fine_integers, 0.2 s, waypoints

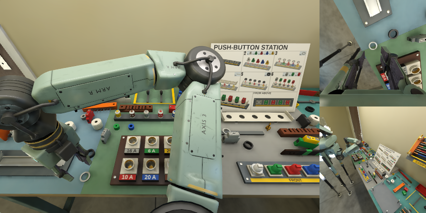R 303 318 82, 0 0 -100, 100 -4 0, 43. Base. Camera 232 31 483, 67 27 -69, 38 -93 0
30337,31786,8240,22634,21770,-54,4316,0,0,0

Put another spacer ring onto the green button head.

30463,32147,5357,22814,21663,-53,4016,-17,47,0
